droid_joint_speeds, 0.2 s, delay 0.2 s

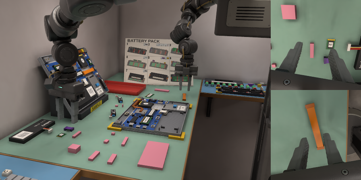R joints 72 55 -124 131 -55 -38 59, 272 -337 874, 0 0 -100, -99 -14 0, 29. L joints 77 32 -104 77 -68 -6 34, 555 292 899, 0 0 -100, 98 -20 0, 50. Torso joints 871. Base. Camera 95 987 1222, 30 -91 -27, -95 -32 3

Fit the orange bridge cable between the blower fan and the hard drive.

[-0.01, 0.02, 0.00, -0.01, 0.02, 0.00, -0.04, 0.74, 0.00, 0.00, 0.00, 0.02, -0.01, -0.01, 0.02, 0.55, 0.000, 0.000, 0.000, 0.00]
